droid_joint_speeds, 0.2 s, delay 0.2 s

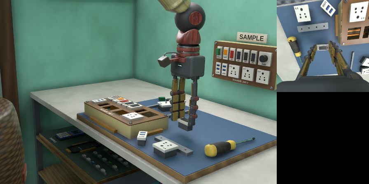R joints 0 23 32 81 0 44 -19, 651 2 85, 1 0 -100, -32 95 0, 47. Torso joints 218. Camera 304 -818 380, 24 94 -25, 97 -24 2

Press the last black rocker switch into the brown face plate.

[-0.25, -0.24, 0.08, 0.25, 0.01, -0.11, -1.52, 0.71, 0.000]
